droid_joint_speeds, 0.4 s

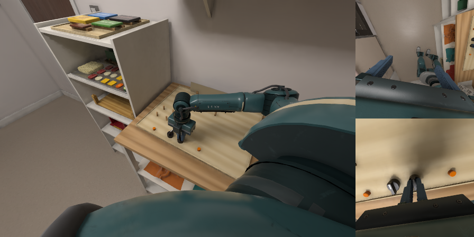R joints 49 58 -70 106 -114 81 112, 412 -280 36, 0 1 -100, -91 -40 -1, 10. L joints -4 133 35 104 140 -101 34, 328 296 493, 0 0 -100, 0 -100 0, 110. Torso joints 495. Base. Head -34 46. Camera 96 -46 564, 58 -39 -72, -56 -83 0

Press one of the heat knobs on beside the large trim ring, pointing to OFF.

[0.01, 0.01, 0.01, 0.02, 0.01, 0.02, 0.00, 1.00, 0.00, 0.00, 0.00, 0.00, 0.00, 0.00, 0.00, 0.00, 0.000, 0.000, 0.000, 0.000, 0.00, 0.00]
